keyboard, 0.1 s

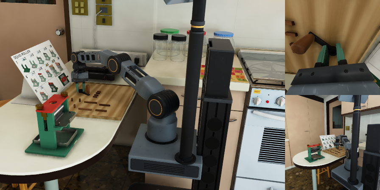R -349 645 1649, 2 99 -11, -99 0 -16, 23. Base. Camera 1436, 1 38 93, 100 -2 0

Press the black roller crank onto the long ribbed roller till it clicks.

> r12 s1 q1 x23
